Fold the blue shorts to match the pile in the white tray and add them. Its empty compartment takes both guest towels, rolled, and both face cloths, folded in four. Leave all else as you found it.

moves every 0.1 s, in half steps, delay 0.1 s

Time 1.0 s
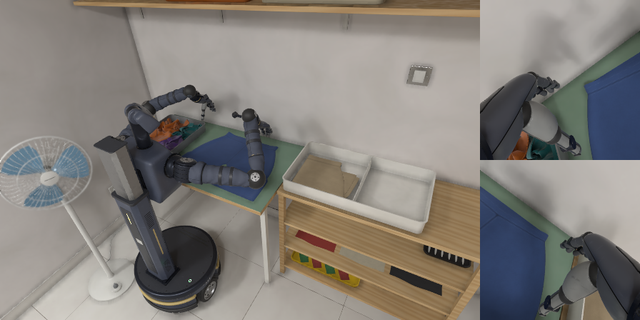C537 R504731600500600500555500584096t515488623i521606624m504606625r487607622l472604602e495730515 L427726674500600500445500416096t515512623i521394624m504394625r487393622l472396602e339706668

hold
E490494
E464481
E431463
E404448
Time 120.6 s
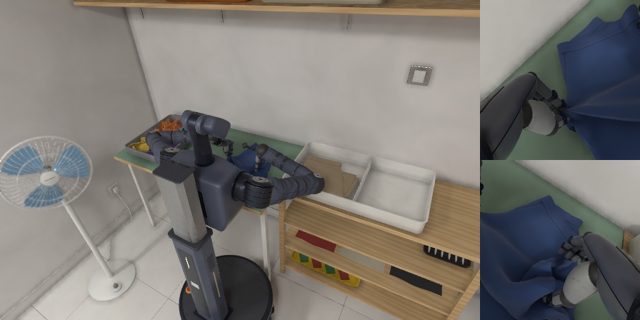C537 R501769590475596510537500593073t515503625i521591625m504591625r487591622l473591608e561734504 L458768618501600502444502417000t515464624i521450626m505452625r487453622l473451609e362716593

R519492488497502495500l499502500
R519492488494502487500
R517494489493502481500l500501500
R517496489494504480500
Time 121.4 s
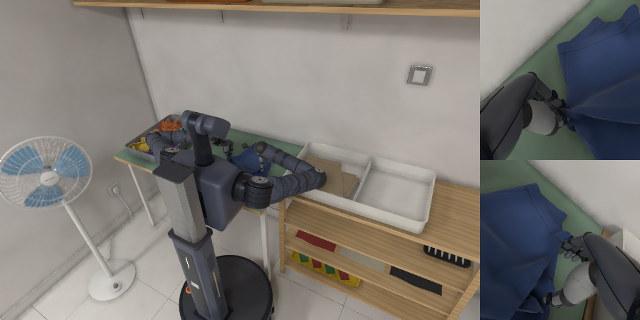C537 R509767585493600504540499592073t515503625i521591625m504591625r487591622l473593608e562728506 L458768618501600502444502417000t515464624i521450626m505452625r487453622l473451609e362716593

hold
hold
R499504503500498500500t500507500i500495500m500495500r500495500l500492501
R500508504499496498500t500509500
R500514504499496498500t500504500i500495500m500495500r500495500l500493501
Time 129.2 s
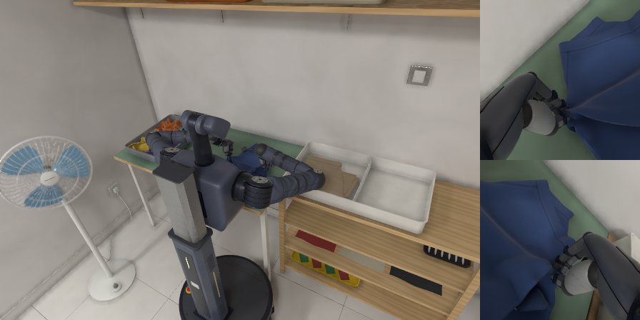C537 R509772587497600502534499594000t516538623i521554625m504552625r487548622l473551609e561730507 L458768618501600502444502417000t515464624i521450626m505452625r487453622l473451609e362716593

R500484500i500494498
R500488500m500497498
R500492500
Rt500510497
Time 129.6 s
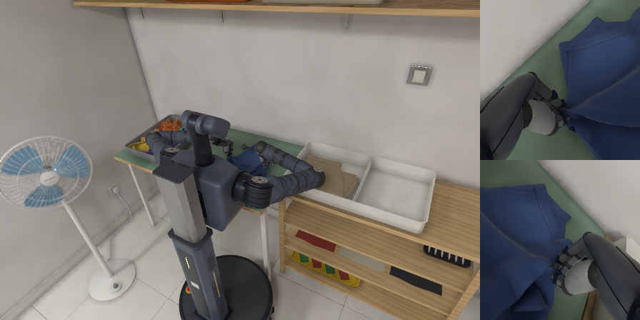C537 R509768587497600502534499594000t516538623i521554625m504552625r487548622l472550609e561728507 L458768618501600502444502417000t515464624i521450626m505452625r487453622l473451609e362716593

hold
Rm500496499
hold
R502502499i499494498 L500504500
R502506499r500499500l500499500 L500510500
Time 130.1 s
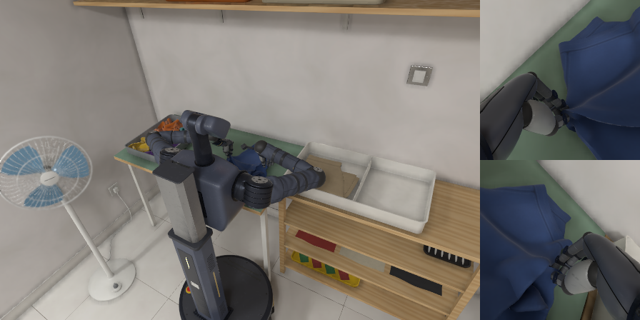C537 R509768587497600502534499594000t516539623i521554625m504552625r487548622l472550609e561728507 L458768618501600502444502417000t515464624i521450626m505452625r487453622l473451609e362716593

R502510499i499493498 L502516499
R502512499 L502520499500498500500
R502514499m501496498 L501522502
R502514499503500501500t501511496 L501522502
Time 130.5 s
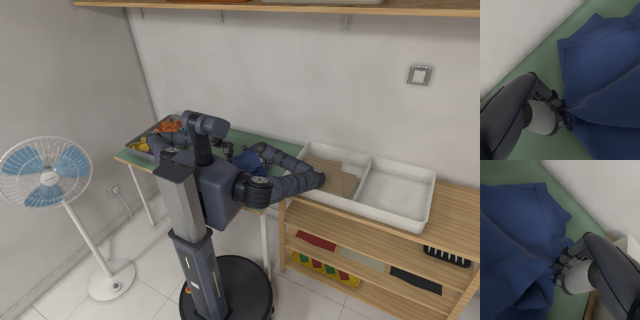C537 R509770587497600502534499594000t516538623i520553625m504552625r487547622l472549609e561729507 L458772618501600502445502417000t515464624i521450626m505452625r487453622l473451609e362717593

R502512499 L501518502
R502508499m500496498 L503512501
L502508499
R500502500
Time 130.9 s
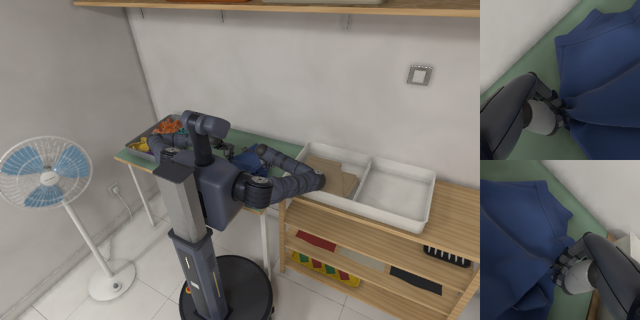C537 R509772587497600503534498594000t516538623i520553625m504552625r487547622l472549609e561731505 L458775618501600502445502417000t515464624i521450626m505452625r487453622l473451609e363719593

hold
hold
L499498498
L499496498t502485495i499508497m500500499r500496500l498496500
L500496500t501499498i500493500m499488500r499486501l497486501
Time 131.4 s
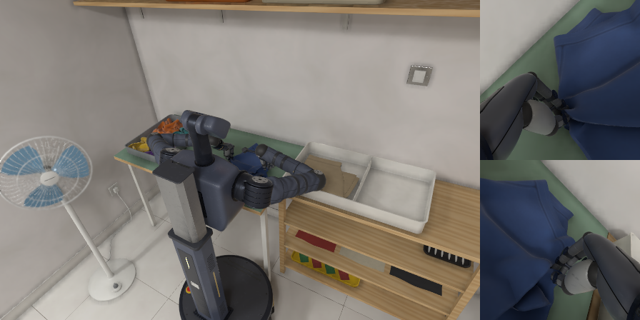C537 R509772587497600503534498594000t516538623i520553625m504552625r487547622l472549609e561731505 L458775618501600502445502417000t515464624i521450626m505452625r487452622l473450609e363718593

L500496500t500512500i500480500m499480500r499477500l500480501
L500496500t500516501i499479500r500482500l501479500
Lt500516501i499482499m500485500r501491499l502487499
Lt500507500i500493499m500492500r501494500l501493499
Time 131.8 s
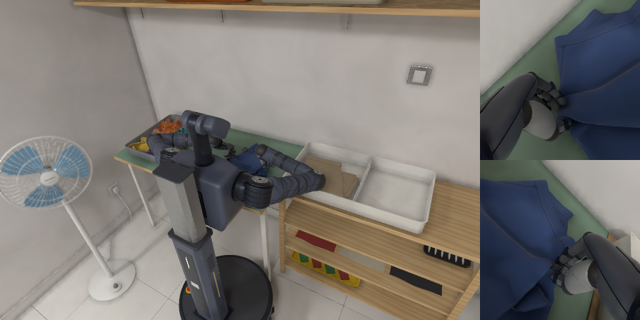C537 R509772587497600503534498594000t516538623i520553625m504552625r487547622l472549609e561731506 L458774618501600502445502417028t515475624i521431626m504433625r487431622l472429610e363718593

Lt500502500i500498500m500496500
Lr500497500
hold
hold
L501484502
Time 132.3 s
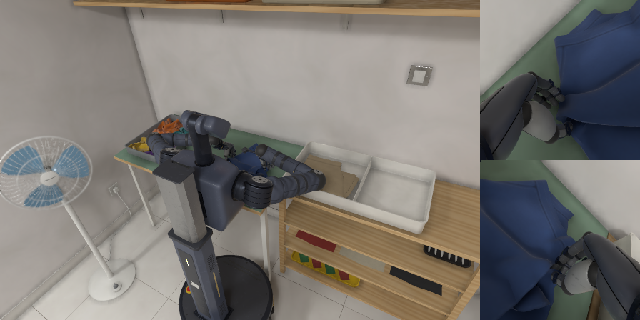C537 R509772587497600503533498594000t516538623i520553625m504552625r487547622l472549609e561731506 L458774618501600502445502417037t515479624i521427626m504427625r487427622l473425609e363718593

L502466503
L503458505
L502462503501500502500
L501476502
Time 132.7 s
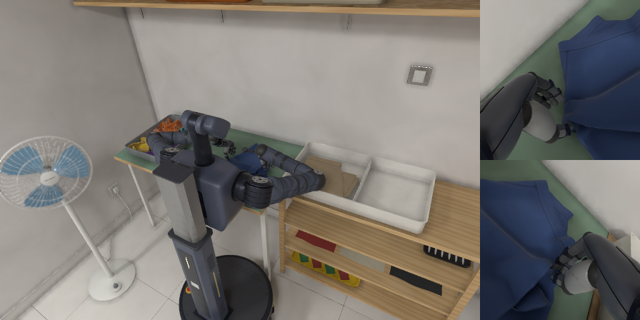C537 R509772587497600503533498594000t516538623i520553625m504552625r487547622l472549609e561731506 L458768619501600502445502417037t515479624i521427626m504427625r487427622l473425609e363716594

hold
hold
hold
L509496504500508500500t500491500i500510500m500508500r500509500l500507500
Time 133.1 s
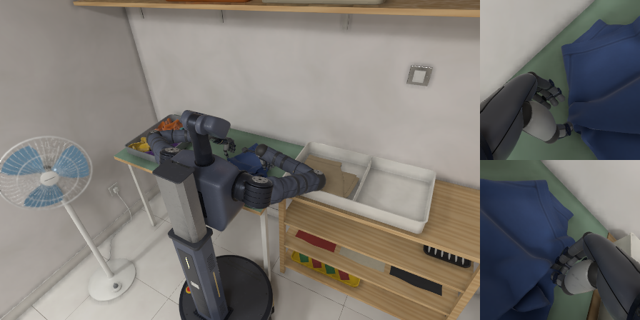C537 R509772587497600503533498594000t516538623i520553625m504552625r487547622l472549609e561731506 L458766619501600502445502417037t515479624i521427626m504427625r487427622l473425609e363716594

L518492505500518500500t500488500i500513500m500512500r500512500l500511500
L524488508500526500500t500488500i500513500m500512500r500512500l500511500
L530488510500532500500t500496500m500505500r500506500l500506500
L535490511498534501500t500496500m500503500r500503500l500504500
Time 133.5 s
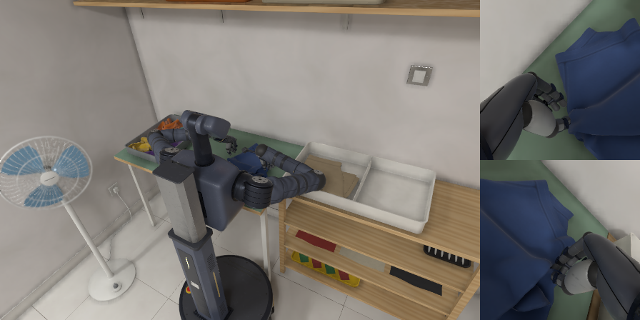C537 R509772587497600503533498594000t516538623i520553625m504552625r487547622l472549609e561731506 L463764620501600502433502426013t515468624i521440626m504439625r487439622l472436610e364715595

L537492510498534501500t500498499i500502499e522492512
L539492509499534498500t501492497i500504498m500503499e525490513
L538494507499534498500t500499500i500499500m500501500
L538496504500534500500
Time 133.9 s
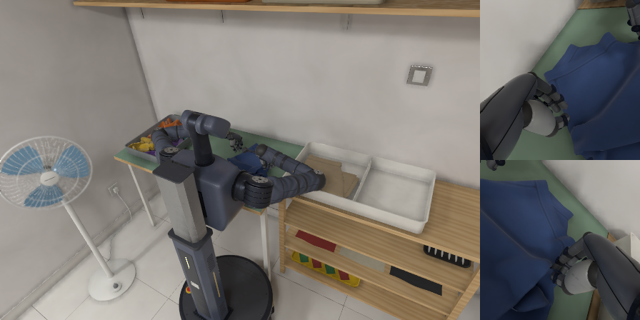C537 R509772587497600503534498594000t516538623i520553625m504552625r487547622l472549609e561731505 L471762622501600501416501445005t516463623i521444624m504442625r487441622l472439610e369714597

L541498505500534500500
L543498504500536500500
L543498504500536500500
L543500501500534500500
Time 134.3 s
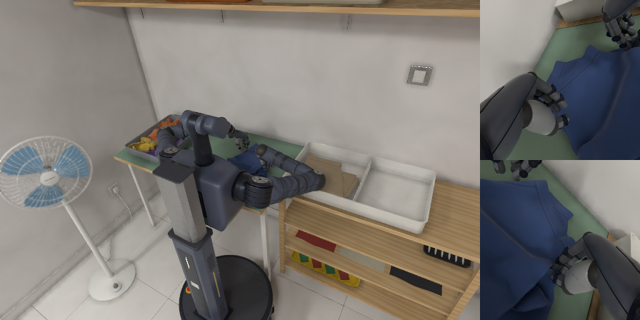C537 R509772587497600503534498594000t516538623i520553625m504552625r487547622l472549609e561731506 L480762623500600500405500469009t515465624i521441626m504441625r487441622l472439610e377714600

L545502500500534500500
L551504499500534500500
L558506499500534500500
L562510497500536500500
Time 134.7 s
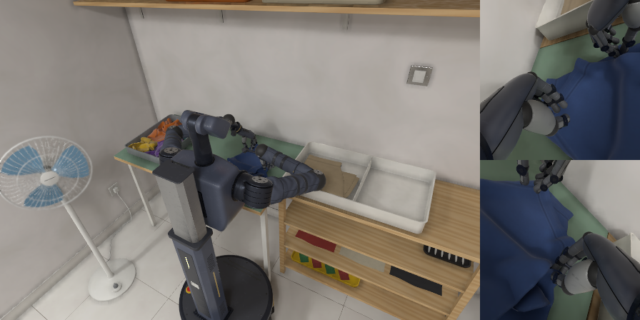C537 R509772587497600503534498594000t516538623i520553625m504552625r487547622l472549609e561731506 L492763623500600500400500498009t515465624i521441626m504441625r487441622l472439610e392716603

L562514494500536500500
L560516493502534499500
L553518495502534499500
L542520495500534500500
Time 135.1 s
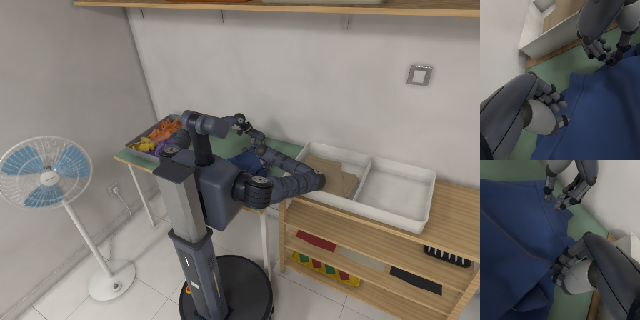C537 R509772587497600503534498594000t516538623i520553625m504552625r487547622l472549609e561731506 L503765622500600500402500521009t515465624i521441626m504441625r487441622l472439610e404719603

L533524496500532500500
L522532498502522499500e540508492
L512540500502510499500
L504538500
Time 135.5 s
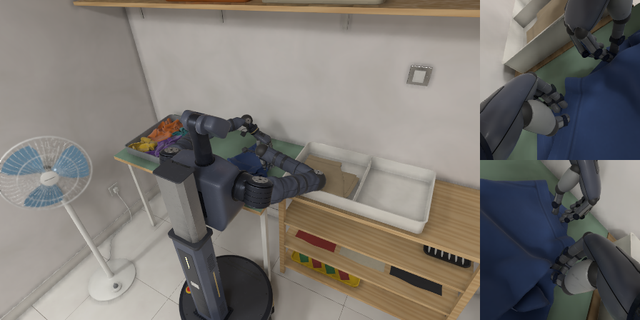C537 R509772587497600503533498594000t516538623i520553625m504552625r487547622l472549609e561731506 L510773621500600500409500540009t515465624i521441626m504441625r487441622l472439610e418722601

L502530499
L500516500
hold
L500500500
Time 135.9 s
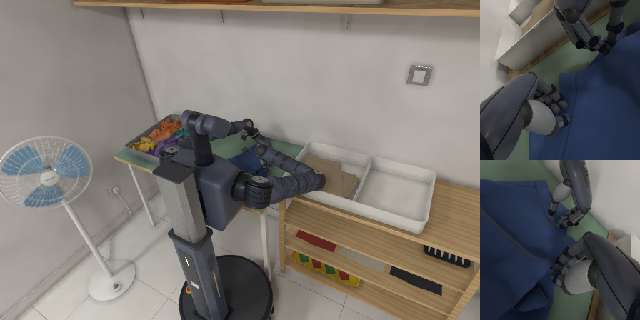C537 R509772587497600503533498594000t516538623i520553625m504552625r487547622l472549609e561731506 L510777621500600500408500540009t515465624i521441626m504442625r487441622l472439610e418724600

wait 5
L500502500
hold
hold
hold
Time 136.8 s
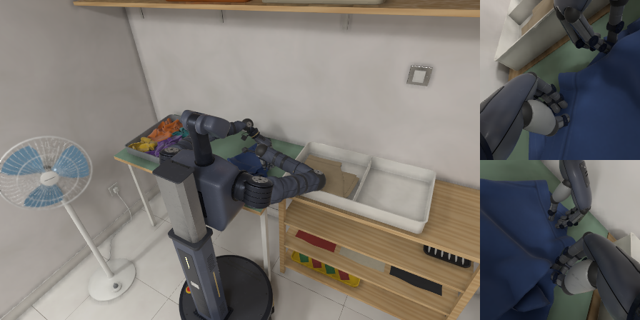C537 R509772587497600503534498594000t516538623i520553625m504552625r487547622l472549609e561731505 L510777621500600500408500540009t515465624i521441626m504442625r487441622l472439610e418724600

L500500504500498500500
L501500509500496500500
L502500515500492500500t500499500
L503502519500490500500i501500500
L501502521500490500500
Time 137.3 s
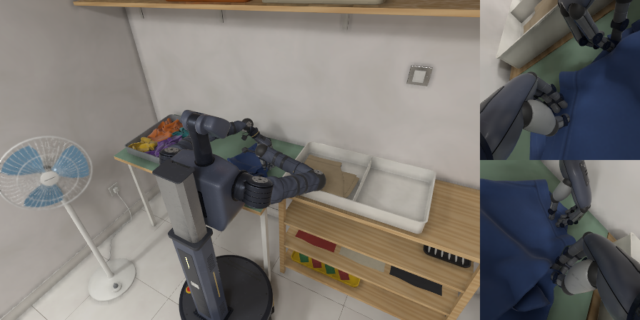C537 R509772587497600503534498594000t516538623i520553625m504552625r487547622l472549609e561731505 L511777623500600500407500536008t515465624i521441626m504442625r487441622l472439610e419724600

L501500521500490500500
L499500522500490500500t499501500
L499502522500490500500
L499502522501490502500i499500499
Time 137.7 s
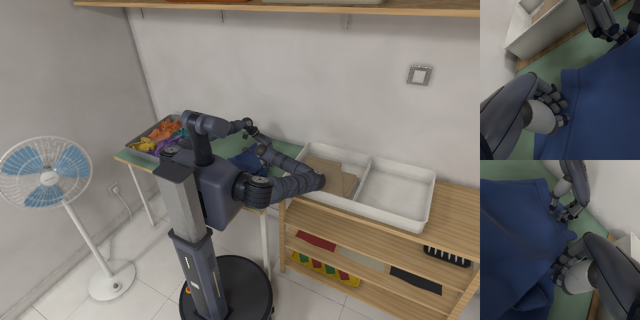C537 R509772587497600503534498594000t516538623i520553625m504552625r487547622l472549609e561731505 L511777627500600500405500530007t515464624i522441626m504442625r487441622l472439610e420724600

L501500521501490502500
L501500521500490500500
L498500520500490500500t499501501
L498500520500490500500i500500501
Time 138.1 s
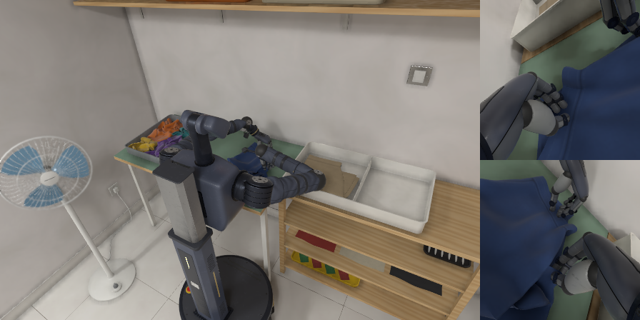C537 R509772587497600503534498594000t516538623i520553625m504552625r487547622l472549609e561731505 L511777632500600500403500523008t515464624i521442625m504442625r487441622l472439610e421723600

L498500520500488500500
L498500520500488500500
L497502521502490499500
L497502521502490499500t499501500
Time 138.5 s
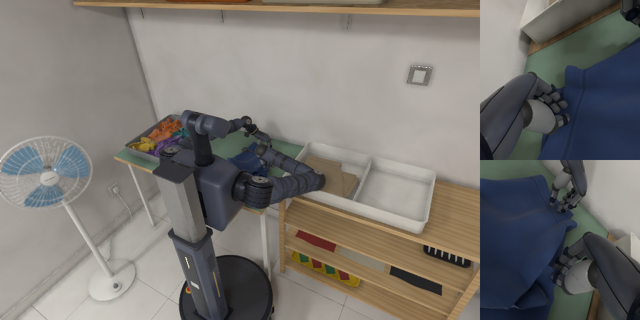C537 R509772587497600503533498594000t516538623i520553625m504552625r487547622l472549609e561731505 L510777637500600499401500514008t515465625i521442625m504442625r487441622l472439610e422723600

L497502521500490500500
L496500517500492500500t499501499
L498500511500494500500m501500500
L500502507
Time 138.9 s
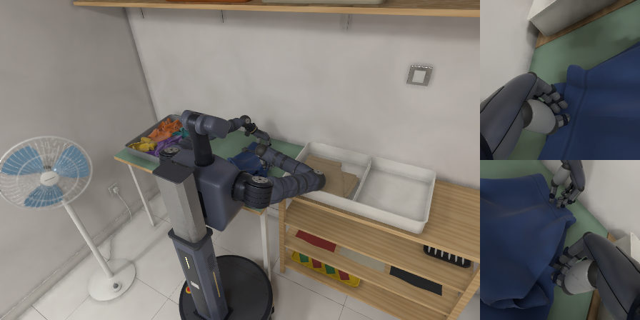C537 R509772587497600503533498594000t516538623i520553625m504552625r487547622l472549609e561731505 L510777640500600500400500508008t515465625i521442625m504442625r487441622l472439610e422723600

Lt499501500
hold
Lm499499500
Li501499500
L499500503
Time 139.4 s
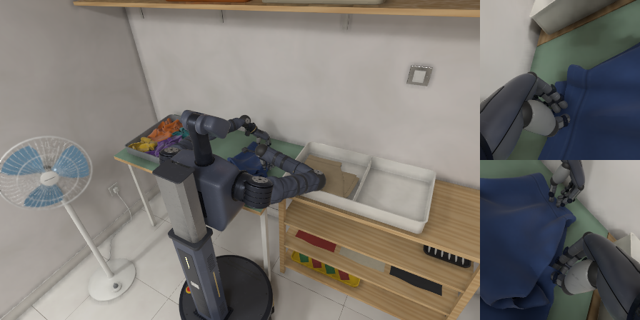C537 R509772587497600503533498594000t516538623i520553625m504552625r487547622l472549609e561731505 L510777641500600500400500506009t515466624i521442625m504442625r487441622l472439610e422723600

L500502507500498500500
L503502512500496500500i500499500
L502502515500496500500
L503500517501496502500i499500500r500502500l500503500
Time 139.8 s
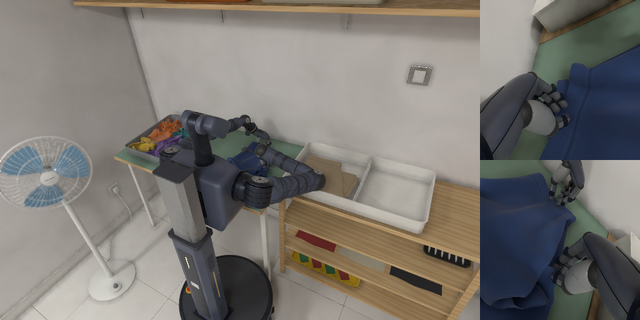C537 R509772587497600503534498594000t516538623i520553625m504552625r487547622l472549609e561731505 L510777643500600500400500504009t515465624i522441625m504441625r487441622l472439610e423723600

L503500517501496502500t500496499i499503499m500501499r500505500l500506500
L503502517500496500500t501491497i499505498m500502499
L502502515502494499500t501491497
L502500515502494499500m501502500
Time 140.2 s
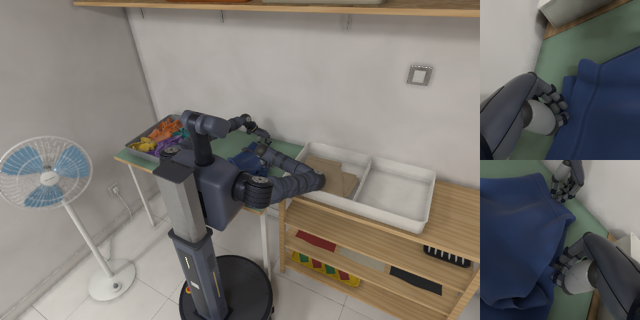C537 R509772587497600503534498594000t516538623i520553625m504552625r487547622l472549609e561731505 L511778646500600500400500501001t516460622i520445624m504442624r487445622l472444610e427722599

L501498516500496500500t500495499i500502500
L503498512500498500500t500496499
L503500508500498500500r500501500
L500500504t499508503i501496501m499498501r500495500l500494500
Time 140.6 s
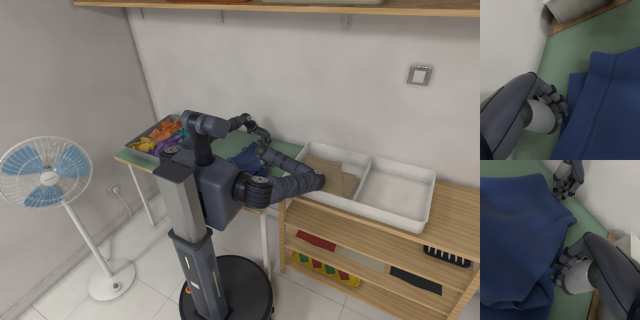C537 R509772587497600503533498594000t516538623i520553625m504552625r487547622l472549609e561731506 L511778649500600500400500498000t516457622i521445624m505444624r487446622l472445610e431721598

hold
Li500497501
Lm500499500
L500498500t500505500i500496500m500496500r500496500l500497500
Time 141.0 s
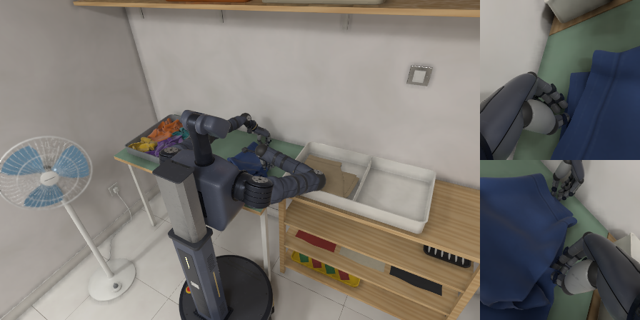C537 R509772587497600503533498594000t516538623i520553625m504552625r487547622l472549609e561731505 L511778650500600500400500498007t515464625i521442625m504442625r487441622l472439610e431721598

L499482498500498500500t500513500i500488500m500488500r500488500l501492500
L498464497502496499500t500520500i500480500m500483500r500482500l499483500
L491452494502496499500t500518500i500482500m500485500l499483500
L485448491500494500500m500489500r500489500l500487499e453474520
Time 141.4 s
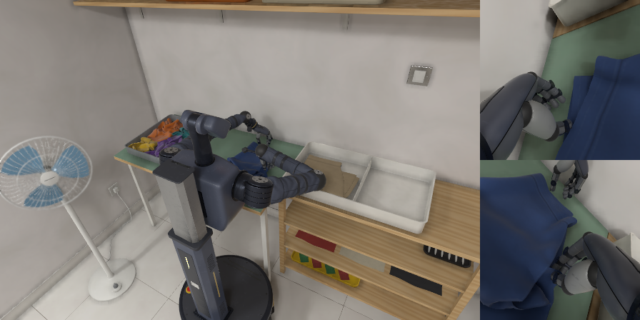C537 R509772587497600503533498594000t516538623i520553625m504552625r487547622l472549609e561731505 L511773649500600501400500496037t515479625i521426625m504428625r487427622l472426610e428720599

L477456486500484500500
L468468483500476500500
L456474478500474500500
L445478476499474498500
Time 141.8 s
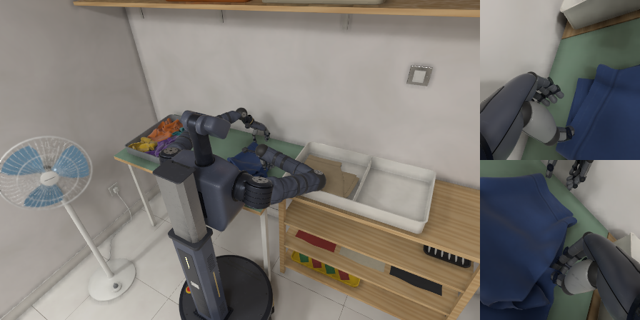C537 R509772587497600503533498594000t516538623i520553625m504552625r487547622l472549609e561731506 L505764646500600501401500483051t515486624i521420625m504420625r487419622l472417609e415715603

L437482471497474499500
L433484469498474501500
L435488468498474501500
L436492467499472498500
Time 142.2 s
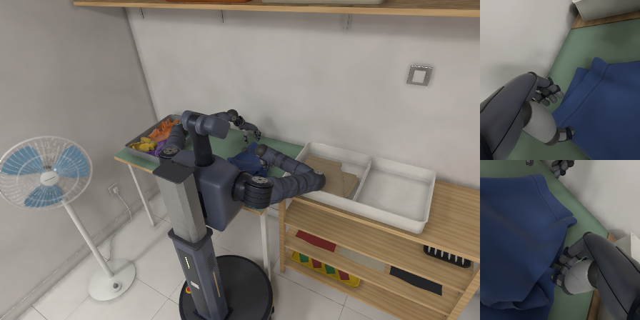C537 R509772587497600503533498594000t516538623i520553625m504552625r487547622l472549609e561731506 L489760639500600501408500462052t515486624i521419625m504420625r487419622l472417609e392712604

L442496464499472498500
L446500463497472499500
L449502464497472499500e448492485
L449506464497474499500e450492484
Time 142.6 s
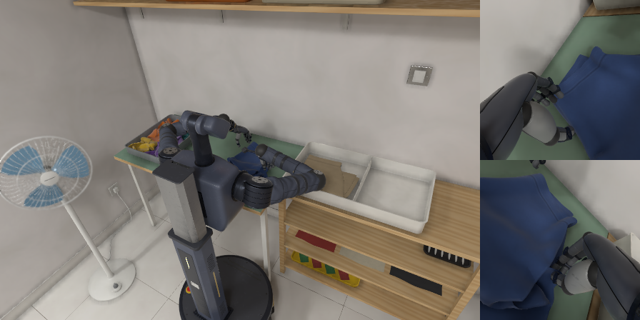C537 R509772587497600503533498594000t516538623i520553625m504552625r487547622l472549609e561731506 L479760633501600501416502445052t515486624i521419625m504420625r487419622l472417609e381711602

L449508461497474499500
L451512460499472498500
L453514459499472498500
L453516459497474499500
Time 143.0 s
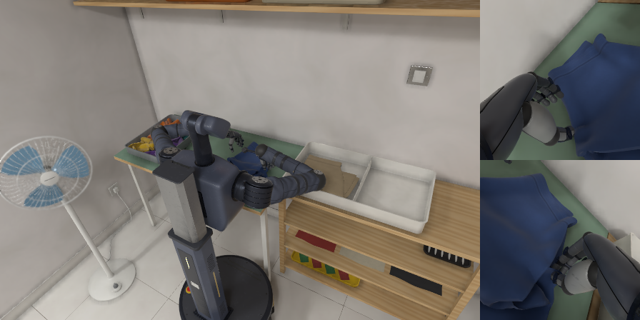C537 R509772587497600503533498594000t516538623i520553625m504552625r487547622l472549609e561731505 L468762624503600500430502429052t515486624i521419625m504420625r487419622l472417609e370710598

L463514467497478499500
L475512476499486498500
L489506486500494500500
hold
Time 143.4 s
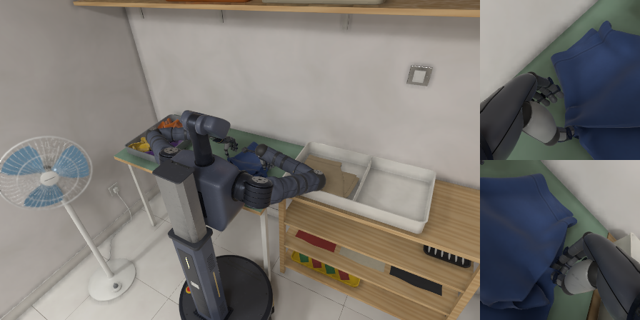C537 R509772587497600503533498594000t516538623i520553625m504552625r487547622l472549609e561731506 L460765618504600500440503420052t515486625i521419625m504420625r487419622l472417609e362712594

hold
hold
L500506500t500503500i500497500m500496500r500497500l500497500
L500512500t500504500i500496500m500495500r500496500l501498501
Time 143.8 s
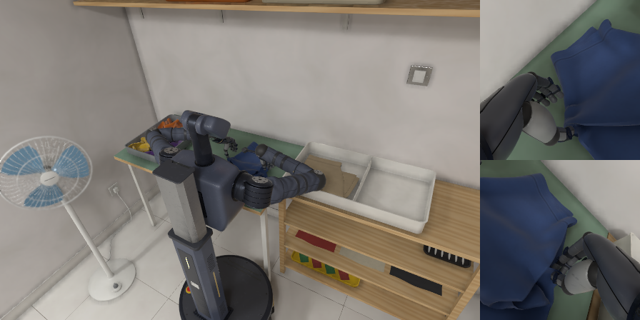C537 R509772587497600503534498594000t516538623i520553625m504552625r487547622l472549609e561731506 L460765618504600500440502420052t515487625i521419625m504420625r487419622l472417609e363712594

L502516499
L502520499498500501500l500498500
L501522497
L499522498
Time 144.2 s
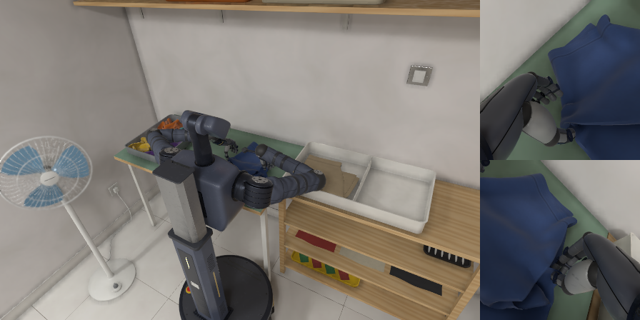C537 R509772587497600503533498594000t516538623i520553625m504552625r487547622l472549609e561731506 L461769617503600499440501420060t515490625i521416625m504415625r487416622l473414609e363713595

L501522497
L501522497
L501522497
L500520500499498498500
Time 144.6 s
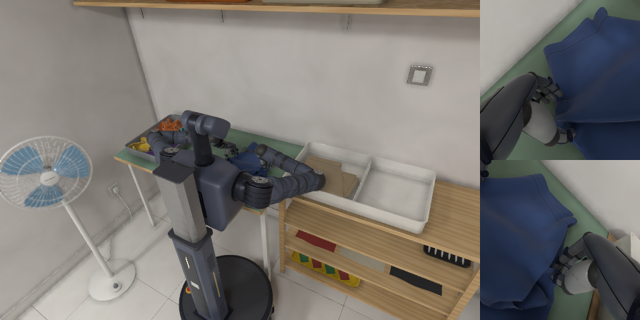C537 R509772587497600503533498594000t516538623i520553625m504552625r487547622l472549609e561731506 L461773617503600499440501420060t515490625i521416625m504415625r487416622l472413609e364715594

L500516500e503500501
L500512500500500500500
L502506499
hold
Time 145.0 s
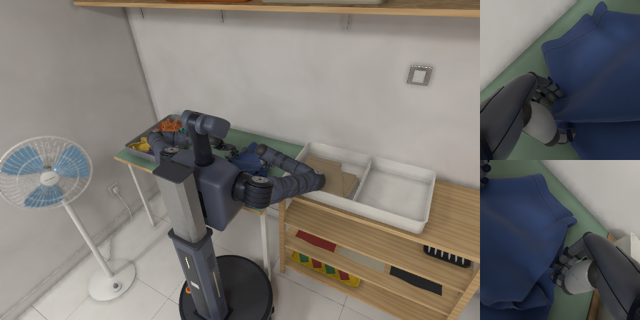C537 R509772587497600503533498594000t516538623i520553625m504552625r487547622l472549609e561731506 L461777617504600499441501420060t515490625i521416625m504415625r487416622l472413609e364715594

hold
Lt501501500
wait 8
Lt500492500i500509500m500508500r500508500l500509500
Lt500488500i500512500m500512500r500512500l500512500
Lt500488500i500512500m500512500r500512500l500511500
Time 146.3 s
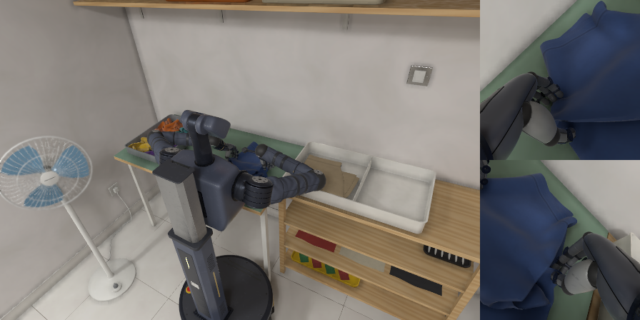C537 R509772587497600503533498594000t516538623i520553625m504552625r487547622l472549609e561731505 L461777617504600499441501420048t515485625i521423625m504422625r487422622l473421609e364716595

Lt500489500i500512500m500512500r500513500l500511500
Lt500490500i500510500m500511500r500506500l500510500
Lt500491500i500505500m500506500r500506499l500505500
Lt500495500i500504500m500504500r500503499l500504500
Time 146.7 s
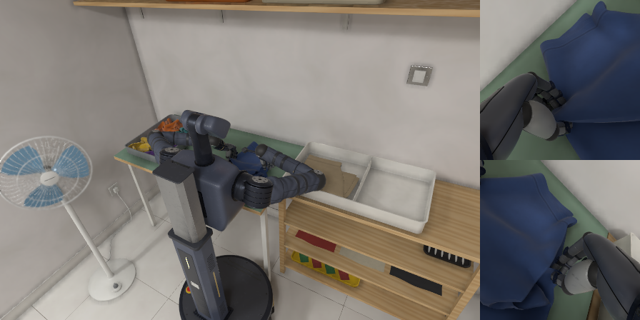C537 R509772587497600503533498594000t516538623i520553625m504552625r487547622l472549609e561731505 L461777617504600499441501420023t515473625i521435625m504435626r487433622l472433609e364716595

Lt500494498i500504499m500503499r500506500l500505500
Lt501481494i499511497m501507498r500507500l500507500
Lt502473490i499515495m501509497r500507500l500506500
Lt502481494i499511497m501506498
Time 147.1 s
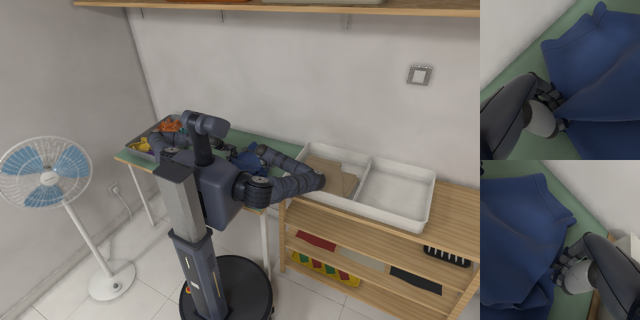C537 R509772587497600503533498594000t516538623i520553625m504552625r487547622l472549609e561731505 L461777617504600499441501420010t516464623i521440625m504438625r487440622l472438609e364716595

Lt500492497i500507498m500504499r500503500l500503500
Lt499497499i500506498m500503499
Lt499499500i500505499m500502500r500502500l500502500
Lt499501501i500503500
Lt499502501m500501500r500502500
Lm500502500l500501500
Lt499501500r500502500l500502500
